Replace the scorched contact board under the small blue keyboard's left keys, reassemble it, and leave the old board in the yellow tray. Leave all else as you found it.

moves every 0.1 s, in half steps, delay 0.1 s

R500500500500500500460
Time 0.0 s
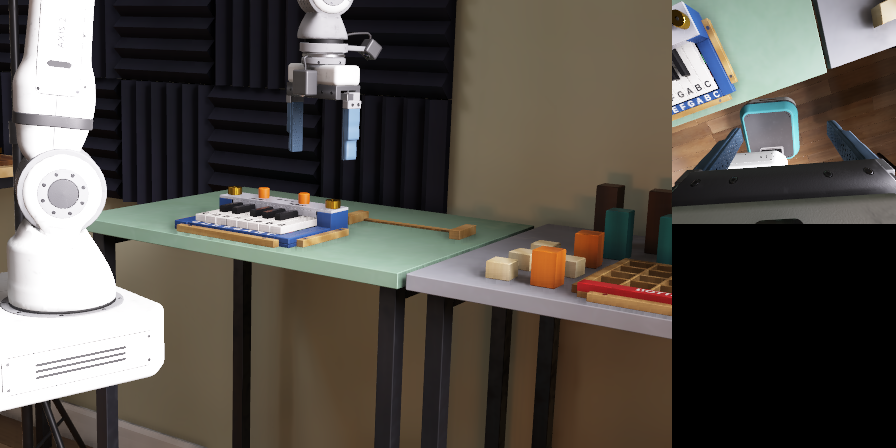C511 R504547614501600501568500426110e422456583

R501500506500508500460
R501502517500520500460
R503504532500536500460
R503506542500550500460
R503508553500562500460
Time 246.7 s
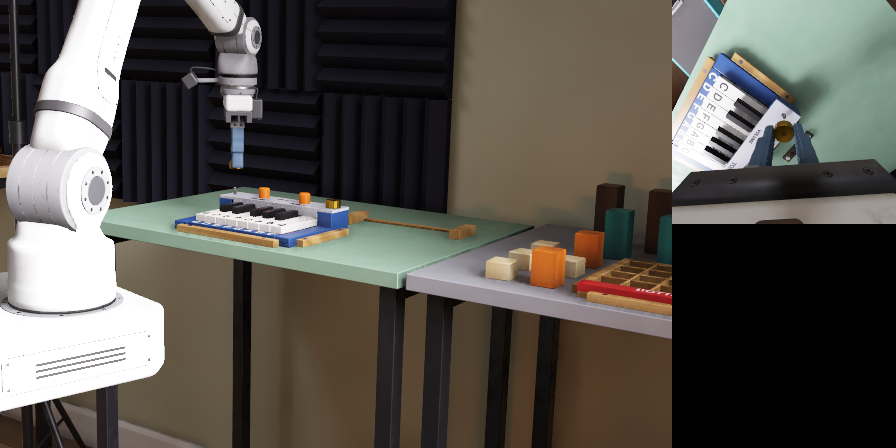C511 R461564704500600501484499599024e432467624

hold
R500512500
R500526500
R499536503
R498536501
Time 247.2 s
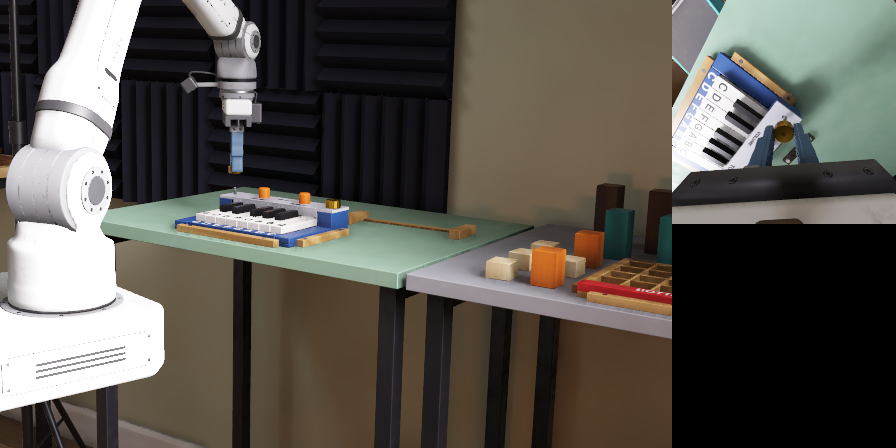C511 R461566704500600500483500598024e432467625

R498532501
R500526500
R500518500
R500508500
hold
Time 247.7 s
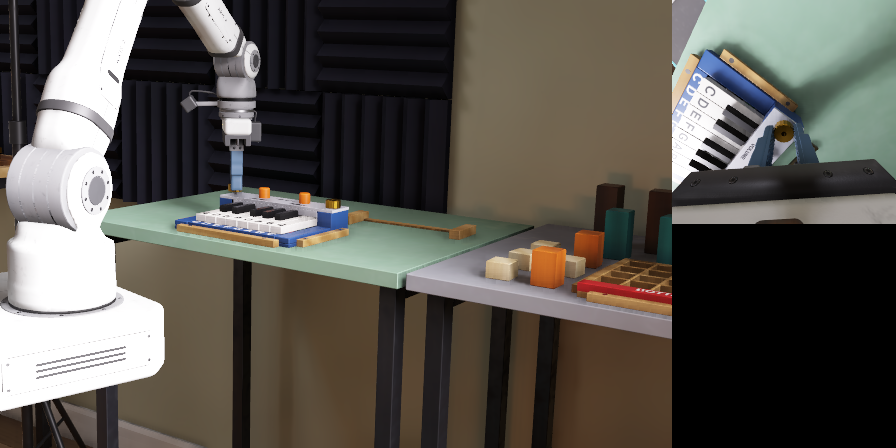C511 R461575704500600500483500598024e433469628

R500502500
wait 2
R500502500502546499500
R500502500502592499500
R500502500500610500500
R500502500500612500500
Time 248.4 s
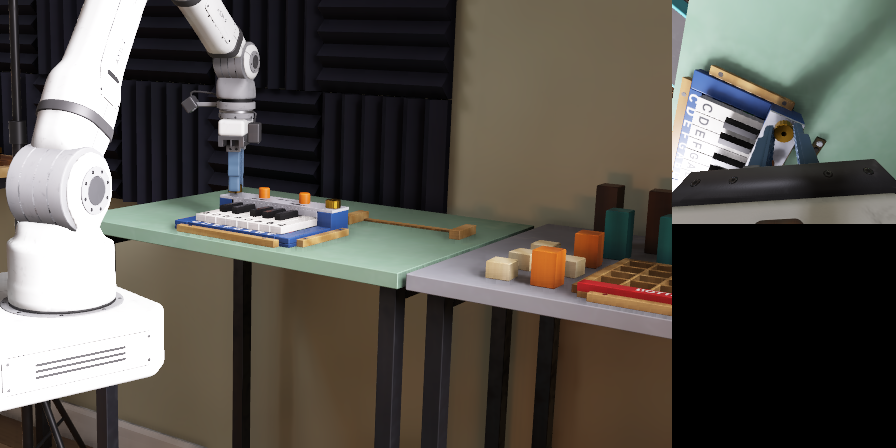C511 R461575704500600501515499599024e433469628

R501502502500614500500
R501502502500614500500
R501502502499612498500
R501502502499612498500
R502502504501614497500
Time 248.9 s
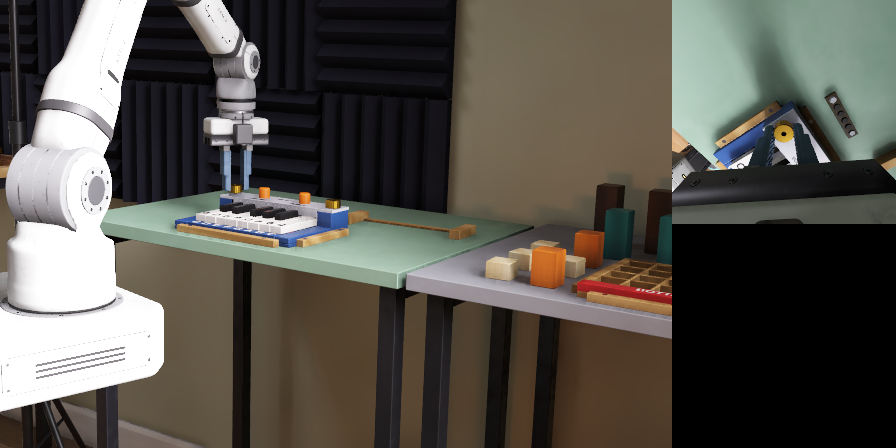C511 R461575704500600500593500537024e433469628

R502502504502614499500
R503502503502612499500
R503502501500612500500
R503502501499614498500
R503502501501614497500
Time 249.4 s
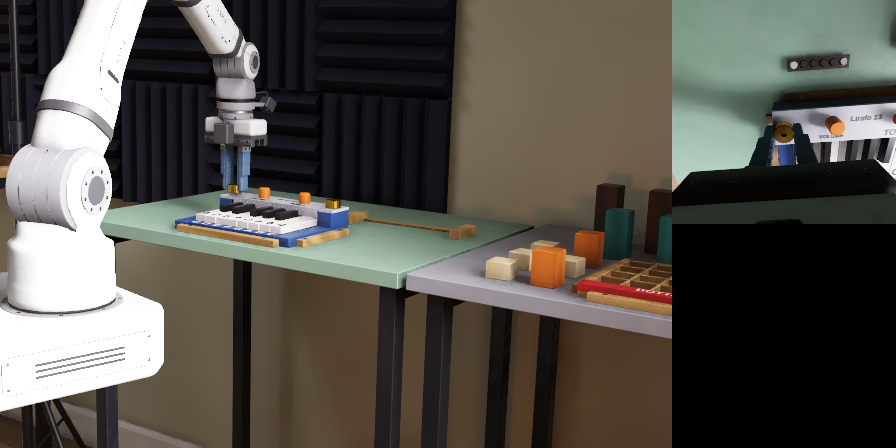C511 R461575704500600500579500438023e434469628

R503502501501612497500
R503502501499612498500
R503502501499614498500
R503502501499614498500
R503502501499612498500
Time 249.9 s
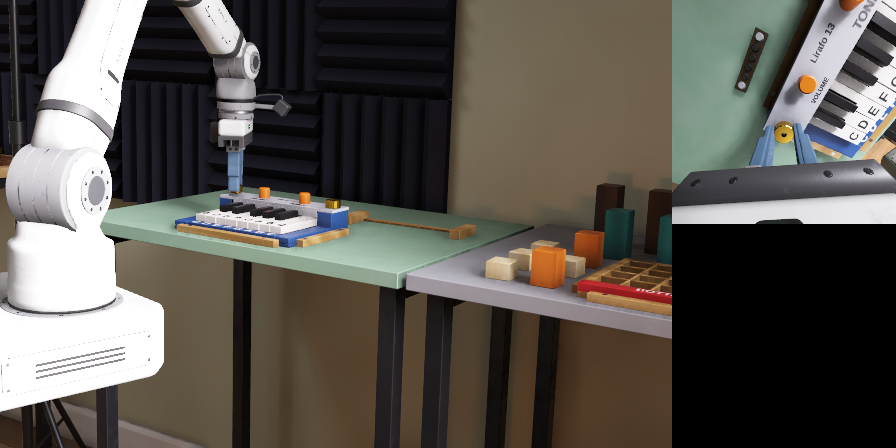C511 R461575704499600500486500401023e434469628

R503502501499612498500
R503502501499612498500
R503502501499612498500
R503502501499614498500
R503502501499606498510
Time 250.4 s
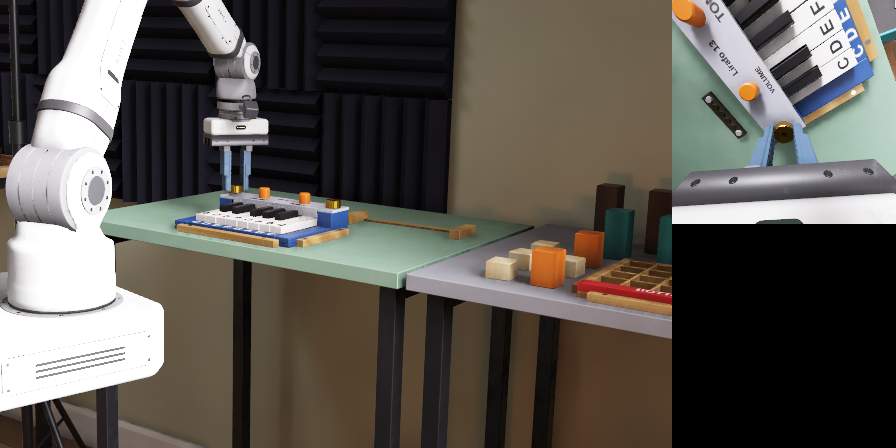C511 R461575704499600501408500462023e434469628

R503502501499566498508
R503502501499524498500
hold
R500498500500492500500
R499498498500450500500
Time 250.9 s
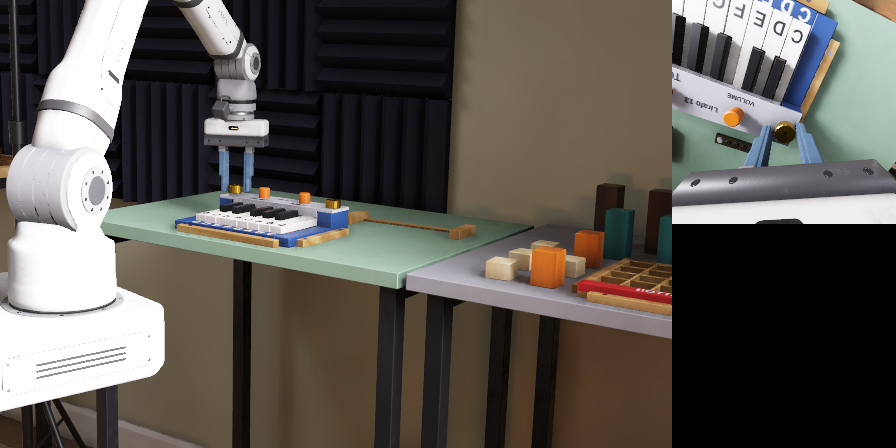C511 R461575704500600500401500512031e434470628

R499500498500406500500
R500500500498384501500
R500498500499380503500
R500500500501378502500
R500500500501378502500
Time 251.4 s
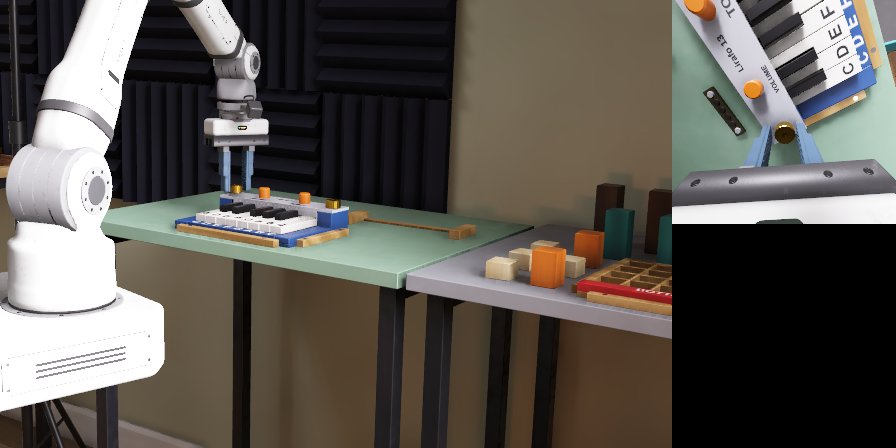C511 R461575704500600500422499437031e434470628

R500500500500380500500
R500500500500380500500
R500498500500380500500
R500498500500380500500
R500500500501378502500
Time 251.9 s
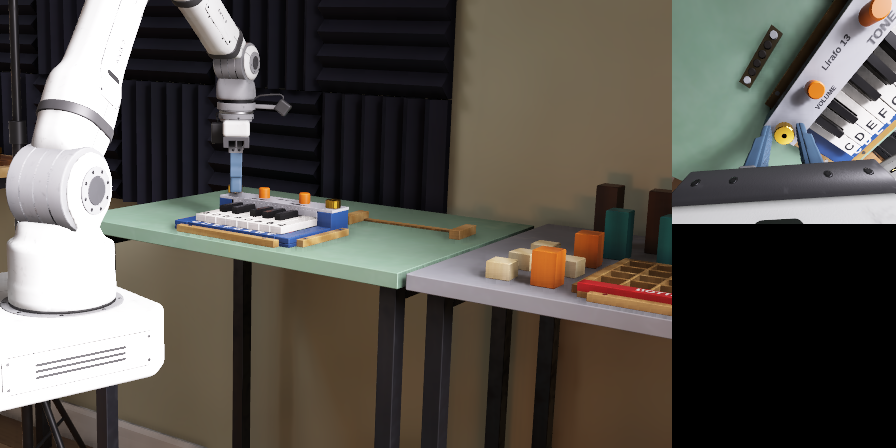C511 R461575704500600500523500403031e433469628

R499500498499378503500
R500500500498380501500
R500500500500380500500
R500500500500380500500
R500500500500380500500
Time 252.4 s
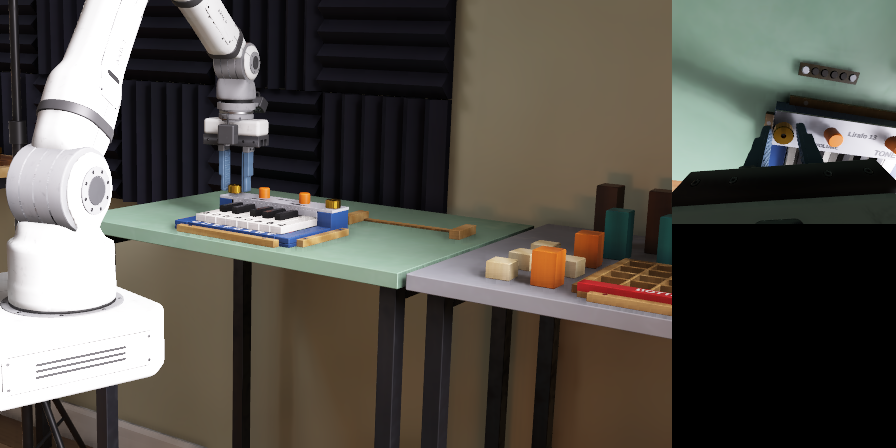C511 R461575704500600500598500479031e434469628

R500500500501378502500
R500500500501378502500
R500498500500380500500
R500500500500380500500
R500500500500380500500
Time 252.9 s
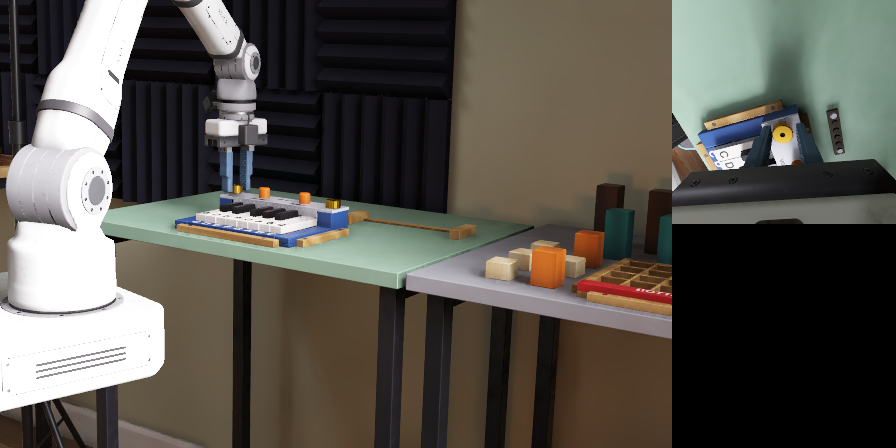C511 R461575704500600500562500579031e434469628

R500500500500378500500
R499500498500378500500
R499500498501380502500
R500498500501380502500
R500498500500388500500
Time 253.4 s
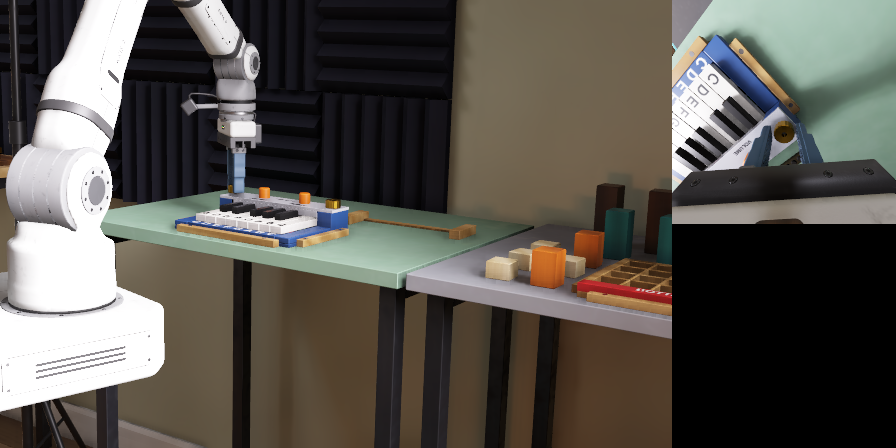C511 R461575704500600501456499590031e434469628

R500500500500428500500
hold
R500500500500496500500
hold
R500500500500508500488
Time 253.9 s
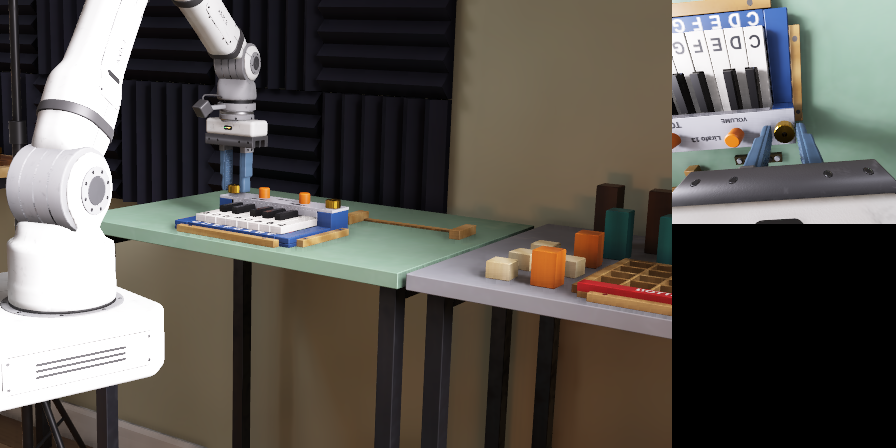C511 R461575704500600500416500554031e434469628

R500500500500550500500
R500500500500596500500
R500498500500618500500
R500498500499620498500
R500500500499620498500
